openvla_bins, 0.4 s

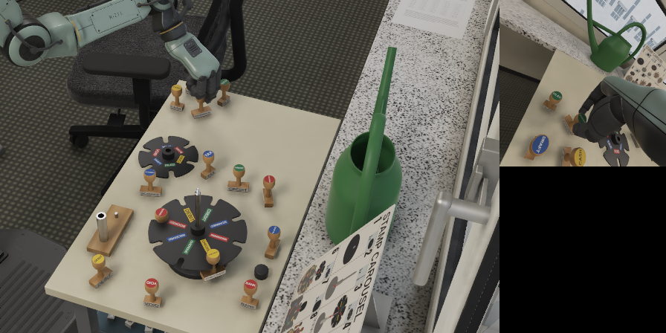R -118 -177 1937, -5 71 70, 79 46 -41, 11, tips 19 34 149, 21 74 150, 8 52 88, -13 48 79. Camera 2032, 4 -71 -70

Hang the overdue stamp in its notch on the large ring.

120 103 90 128 132 131 0 129 132 127 128 125 128 128 128 124 128 128 125
